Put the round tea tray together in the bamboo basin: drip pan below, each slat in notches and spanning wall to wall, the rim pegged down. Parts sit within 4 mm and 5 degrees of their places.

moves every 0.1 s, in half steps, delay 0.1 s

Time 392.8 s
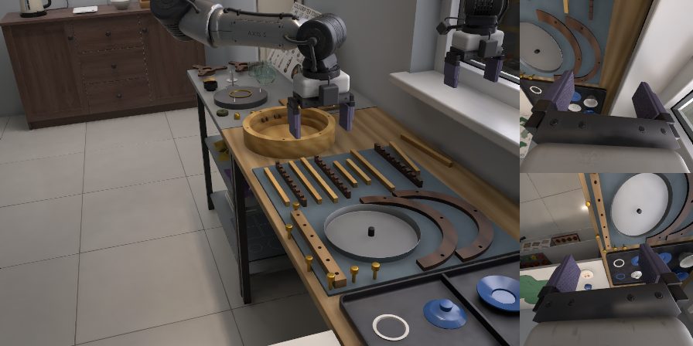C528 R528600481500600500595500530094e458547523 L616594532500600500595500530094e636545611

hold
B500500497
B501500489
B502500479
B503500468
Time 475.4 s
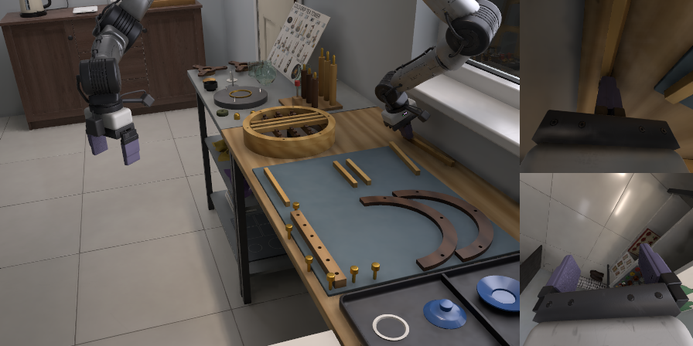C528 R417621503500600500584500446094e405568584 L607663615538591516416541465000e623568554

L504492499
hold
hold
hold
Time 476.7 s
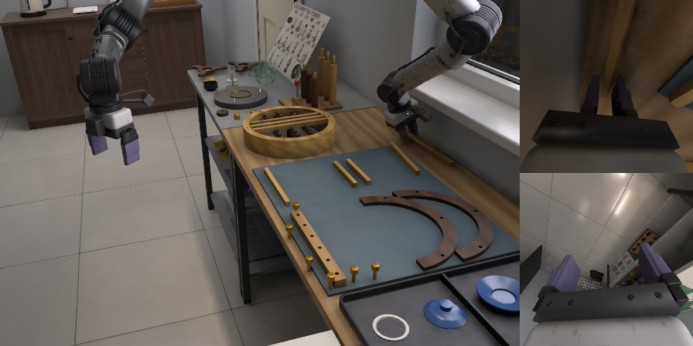C528 R417621503500600500584500446094e405568584 L609665616538591515416541465022e622569555

hold
hold
L500500500500500500478
hold
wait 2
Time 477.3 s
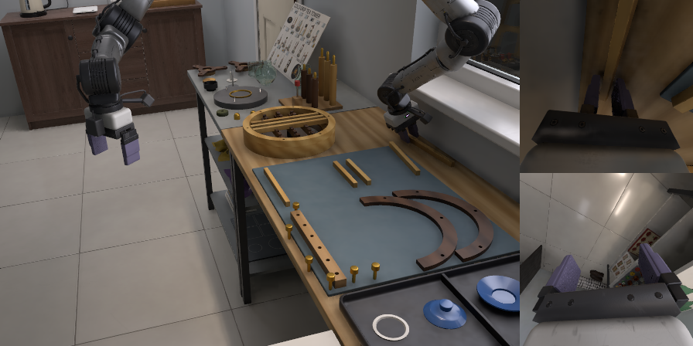C528 R417621503500600500584500446094e405568584 L609665616538591515416541465020e622569556

hold
hold
hold
hold
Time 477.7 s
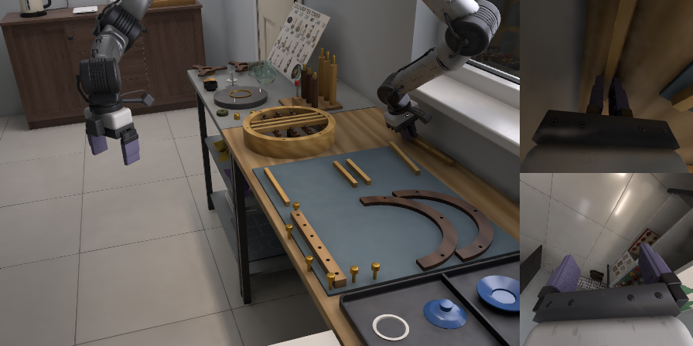C528 R417621503500600500584500446094e405568584 L609665616538591515416541465012e622569556

L494482496
L484460491
L471436488
L457420485
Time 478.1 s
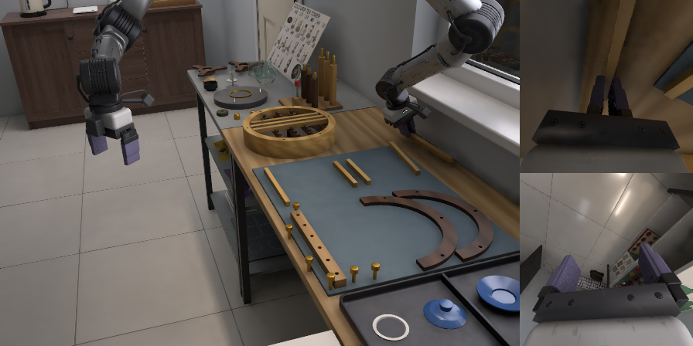C528 R417621503500600500584500446094e405568584 L606657614538591515416541465011e624566553

L433428484
L413446481
L396470482
L391488481
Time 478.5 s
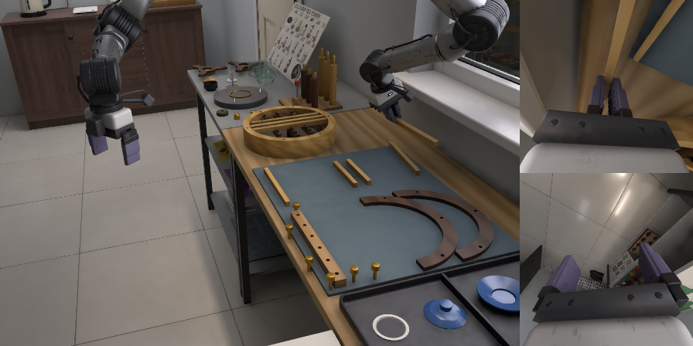C528 R417621503500600500584500446094e405568584 L589645611538591515416541465011e623567551

L387496483
L387496483500498500500
L388494485500496500500
L389496486500492500500e435554509
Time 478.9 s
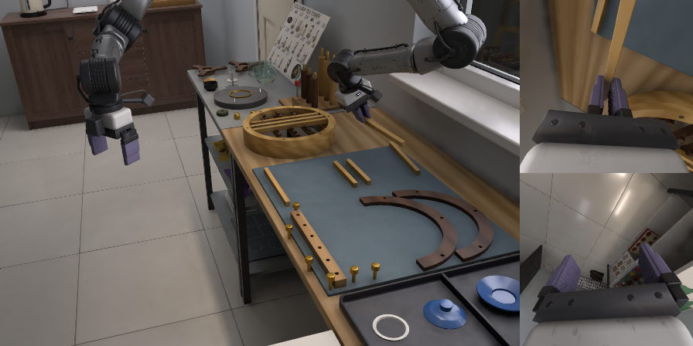C528 R417621503500600500584500446094e405568584 L565644607538591516416541464011e611579553

L387496487499484503500
L390496488499476503500
L403498494499468503500
L418500501497464503500
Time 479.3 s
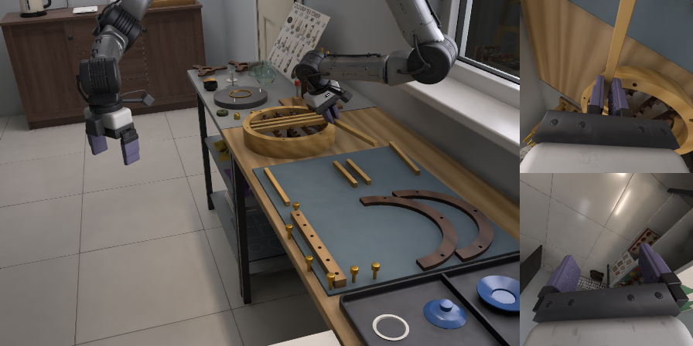C528 R417621503500600500584500446094e405568584 L542643604533592522423540451011e598588557

L435500505497462503500
L448500506497462503500
L457500505497462503500
L457500506497462503500
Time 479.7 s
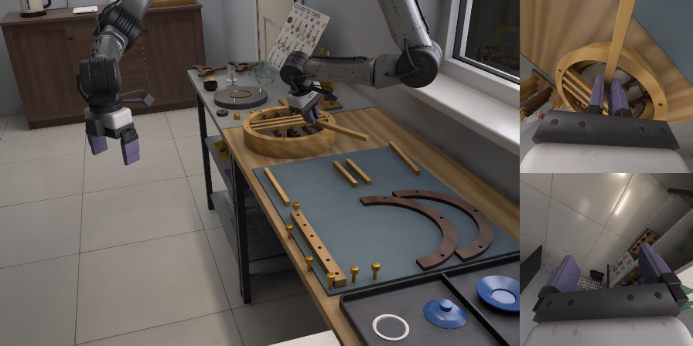C528 R417621503500600500584500446094e405568584 L530643605524593528439537430011e595591563

L458500508497462503500
L457500506496462501500
L459500506496462501500
L458500504496462501500
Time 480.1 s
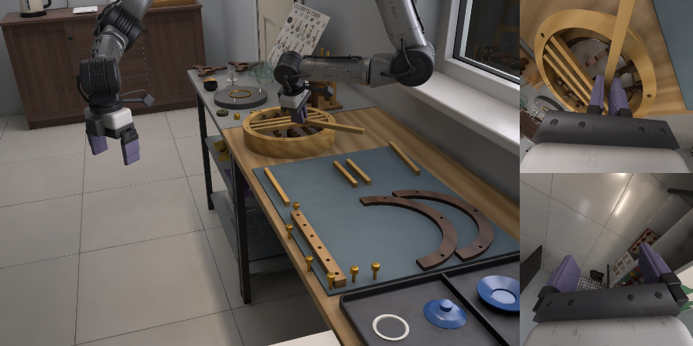C528 R417621503500600500584500446094e405568584 L521644607515594531460534415011e593592569

L459500506496462501500
L459500506496462501500
L459500506496462501500
L458500504496462501500
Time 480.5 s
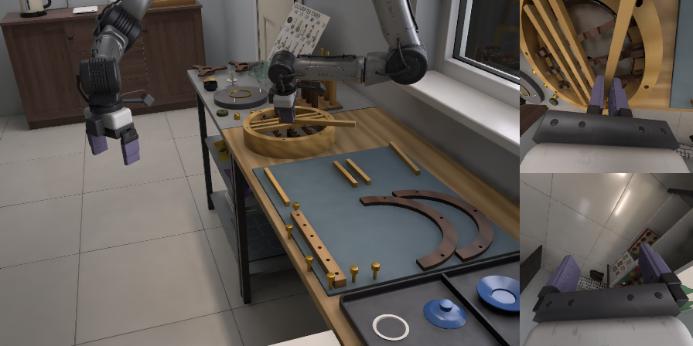C528 R417621503500600500584500446094e405568584 L513644608505595531486532406011e590592577

L457500505496462501500
L457500505496462500500
L458500504496462500500
L461502505497462499500
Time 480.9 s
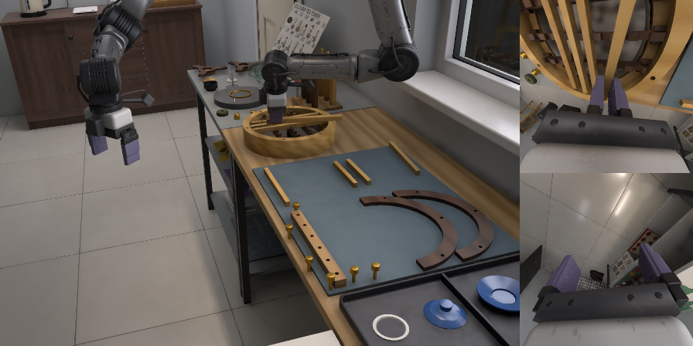C528 R417621503500600500584500446094e405568584 L503644608496596529513529405011e586593586

L469510504497470499500
L477518503498480501500
L489520500498490501500
L497516499
